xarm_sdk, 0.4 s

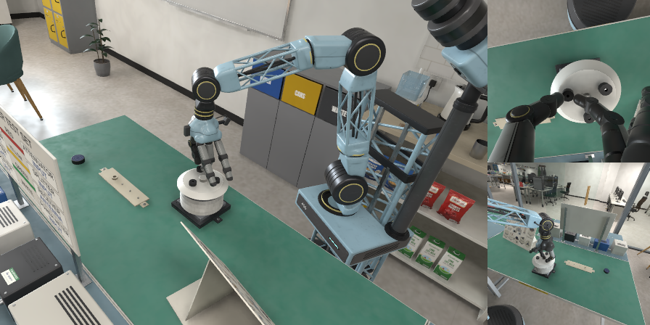R 594 -146 167, 0 0 -100, -21 98 0, 16, tips 0 -20 175, 30 125 157, 0 19 178, -30 125 157. Base. Camera 904 725 826, -39 -72 -57, -91 40 12
arm.set_servo_cartesian([594.3, -145.7, 166.9, -180.0, 0.2, -168.1])
arm.set_gripper_position(88)
arm.move_thumb(0.0, -20.5, 175.4)
arm.move_index(30.3, 124.8, 156.7)
arm.move_middle(0.0, 18.6, 178.3)
arm.move_ring(-30.3, 125.0, 156.7)
base.move(0.0, 0.0, 0.0)

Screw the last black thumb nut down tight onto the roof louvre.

arm.set_servo_cartesian([594.0, -146.4, 166.7, -180.0, 0.2, -130.9])
arm.set_gripper_position(90)
arm.move_thumb(0.0, -21.1, 175.8)
arm.move_index(30.3, 124.7, 157.0)
arm.move_middle(0.0, 18.5, 178.5)
arm.move_ring(-30.3, 125.0, 156.9)
